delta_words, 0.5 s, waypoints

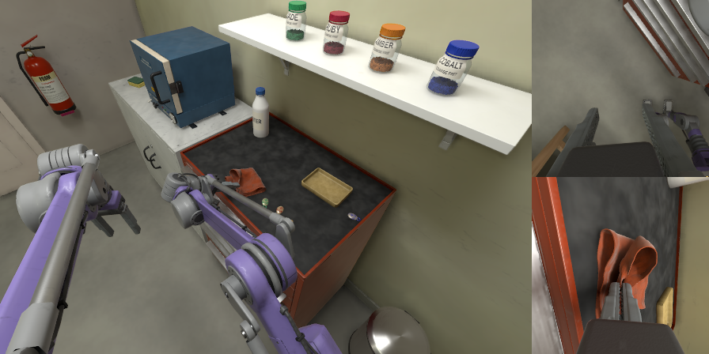R -111 683 612, 62 57 54, 53 -81 25, 2. L -364 561 351, -1 100 5, 99 0 12, 55. Camera 1603, 0 72 69, 100 0 0

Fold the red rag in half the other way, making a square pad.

R left 6 up 6 near 4 tipright 1 open 14 L right 0
